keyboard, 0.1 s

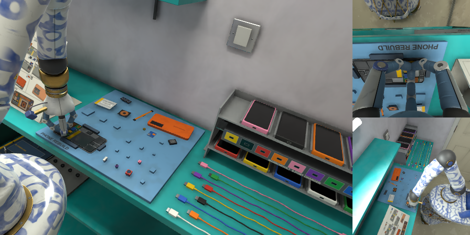R -293 551 615, 0 100 0, -50 0 86, 0, tips 0 -8 134, 6 4 135, -7 4 134. Base. Camera 1375, 10 57 82, 99 -17 0

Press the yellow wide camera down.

> f3 thumb 0 2 0 index -2 -1 0 middle 1 -1 0
